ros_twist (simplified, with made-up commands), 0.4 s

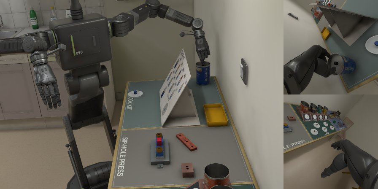R 536 -282 336, 0 1 -100, 100 0 0, 96, tips 15 -12 123, 21 106 124, 4 106 125, -13 107 122, -28 104 102. L 147 683 147, 11 18 -98, -84 54 0, 18, tips 15 -24 124, 15 -71 125, 7 -43 74, -10 -40 66, -21 -39 59. Base. Camera 1829 -467 925, -83 36 -43, 43 90 -8

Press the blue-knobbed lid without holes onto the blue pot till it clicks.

right_twist: {linear: {x: 0.000, y: 0.000, z: 0.000}, angular: {x: 0.00, y: 0.00, z: 0.00}}
right_gripper: {position: 0.096}
right_thumb: {thumb_x: 0.000, thumb_y: 0.000, thumb_z: 0.000}
right_index: {index_x: 0.000, index_y: 0.000, index_z: 0.000}
right_middle: {middle_x: 0.000, middle_y: 0.000, middle_z: 0.000}
right_ring: {ring_x: 0.000, ring_y: 0.000, ring_z: 0.000}
right_little: {little_x: 0.000, little_y: 0.000, little_z: 0.000}
left_twist: {linear: {x: -0.063, y: -0.147, z: 0.040}, angular: {x: -0.14, y: 0.10, z: -0.34}}
left_gripper: {position: 0.018}
left_thumb: {thumb_x: 0.000, thumb_y: 0.000, thumb_z: 0.000}
left_index: {index_x: 0.000, index_y: 0.000, index_z: 0.000}
left_middle: {middle_x: 0.000, middle_y: 0.000, middle_z: 0.000}
left_ring: {ring_x: 0.000, ring_y: 0.000, ring_z: 0.000}
left_little: {little_x: 0.000, little_y: 0.000, little_z: 0.000}
cmd_vel: {linear: {x: 0.000, y: 0.000}, angular: {z: 0.000}}
